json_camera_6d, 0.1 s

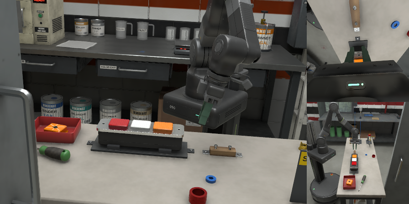R 150 50 1090, -28 89 36, -8 35 -93, 23. Base. Camera 546, 5 -93 -36
{"arm": {"position": [0.150, 0.050, 1.090], "rotation": [0.958, 0.285, 0.030, -0.076, 0.353, -0.933], "gripper": 0.023}, "base": [0.000, 0.000, 0.000]}

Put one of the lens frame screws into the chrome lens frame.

{"arm": {"position": [0.193, 0.069, 1.094], "rotation": [0.976, 0.216, 0.001, -0.076, 0.348, -0.934], "gripper": 0.023}, "base": [0.000, 0.000, 0.000]}
